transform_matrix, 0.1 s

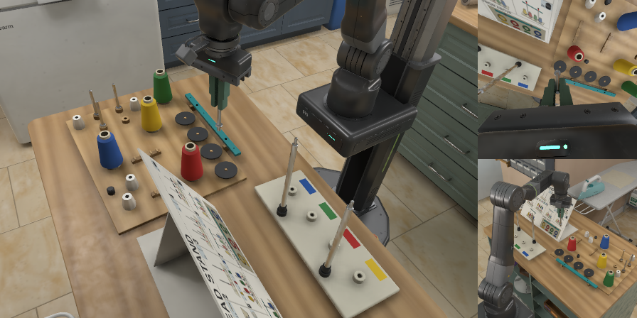R 588 100 272, 1 -1 -100, 41 -91 1, 7. Base. Camera 902 659 764, -38 -58 -72, -86 52 4
matrix: 0.912 0.411 0.010 0.588 0.411 -0.912 -0.009 0.100 0.005 0.013 -1.000 0.272; gripper: 0.007
base: 0.000 0.000 0.000

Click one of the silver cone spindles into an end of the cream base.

matrix: 0.941 0.339 0.011 0.571 0.339 -0.941 -0.001 0.151 0.010 0.005 -1.000 0.272; gripper: 0.000
